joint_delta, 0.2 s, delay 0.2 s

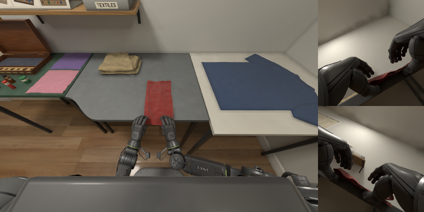R joints 9 33 -75 109 -98 -63 119, 391 -15 11, 88 34 -34, 36 0 93, 29, tips 13 19 104, 18 61 105, 3 61 105, -11 60 102, -23 63 92. L joints -32 0 -13 113 -16 26 17, 392 68 10, 87 -34 -35, -37 0 -93, 30, tips 13 -18 105, 18 -60 105, 3 -61 105, -11 -61 102, -23 -63 92. Torso joints 608. Base. Head 0 54. Camera 124 0 528, 58 0 -81, 0 -100 0

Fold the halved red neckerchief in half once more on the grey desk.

R500501500501500500499495t500503500i500497500m500497500r500496500l500496500 L499501500502500499501492t500495500i500504500m500504500r500504500l500503500 B500500500
